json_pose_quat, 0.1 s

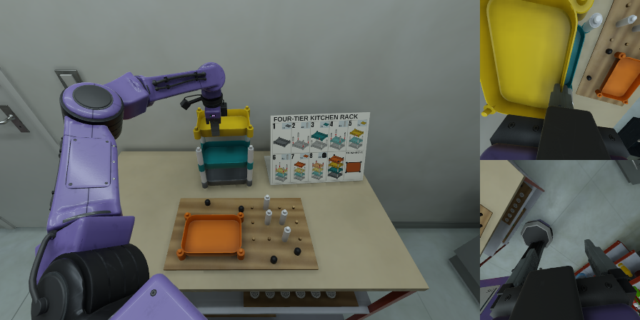R 372 -453 475, 0 0 -100, 0 -100 0, 94. L 567 512 268, 6 5 -100, -75 -66 -8, 2. Base. Head 38 44. Camera 115 51 733, 57 44 -69, 61 -79 0
{"right": {"position": [0.372, -0.453, 0.475], "rotation": [0.000, 1.000, 0.000, 0.000], "gripper": 0.094}, "left": {"position": [0.567, 0.512, 0.268], "rotation": [0.036, -0.910, 0.412, -0.017], "gripper": 0.002}, "base": [0.000, 0.000, 0.000], "head": [0.656, 0.761]}

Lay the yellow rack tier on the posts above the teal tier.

{"right": {"position": [0.373, -0.454, 0.475]}, "left": {"position": [0.563, 0.507, 0.267], "rotation": [0.037, -0.910, 0.412, -0.017], "gripper": 0.000}, "head": [0.654, 0.761]}
